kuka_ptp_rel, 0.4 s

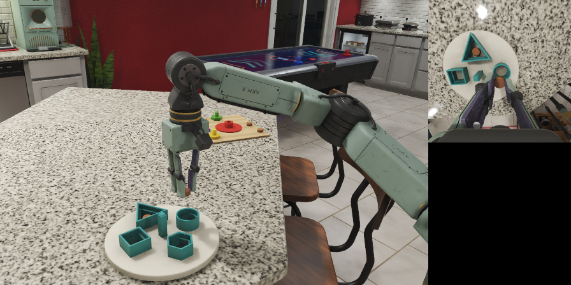R joints 88 110 -76 79 -72 106 -107, 613 -394 121, 1 0 -100, -98 -21 -1, 21. Torso joints 619. Base. Camera 817 282 514, -34 -86 -38, -93 36 2

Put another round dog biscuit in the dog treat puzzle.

PTP_REL {A1 1.46, A2 -1.29, A3 -0.43, A4 2.33, A5 -0.66, A6 -1.22, A7 0.36}
GRIP(19.2)
